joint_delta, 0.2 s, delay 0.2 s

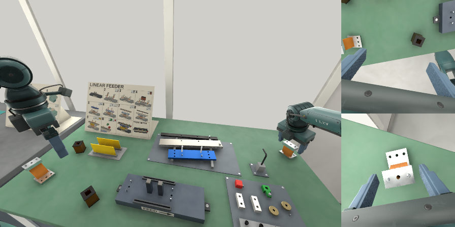R joints 94 29 -126 38 -82 65 70, 658 -437 76, 19 -32 -93, -86 -50 0, 74. L joints 146 88 -125 118 101 -108 6, 329 411 235, 0 1 -100, -42 -91 -1, 110. Torso joints 381. Base. Head 11 31. Camera 117 18 512, 84 17 -52, 20 -98 0

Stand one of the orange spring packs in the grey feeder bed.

R500500500499500500499465 B500500500
